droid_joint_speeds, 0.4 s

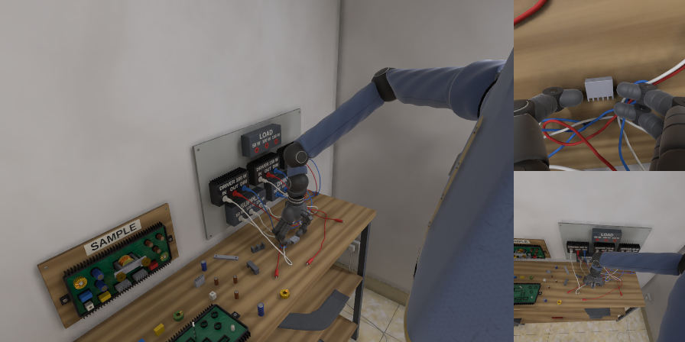R joints 86 49 -118 110 -58 -19 73, 672 -304 5, 11 -1 -99, 27 96 2, 44, tips 0 -34 159, 15 32 160, -15 32 159. Torso joints 829. Base. Camera 113 538 750, 60 -70 -40, -77 -63 -6

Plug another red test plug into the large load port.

[0.00, -0.01, 0.00, -0.02, 0.00, 0.01, -0.01, 0.82, 0.000, 0.017, 0.000, 0.000, -0.022, 0.000, 0.000, -0.022, 0.002, 0.000, 0.000, 0.000, 0.000]
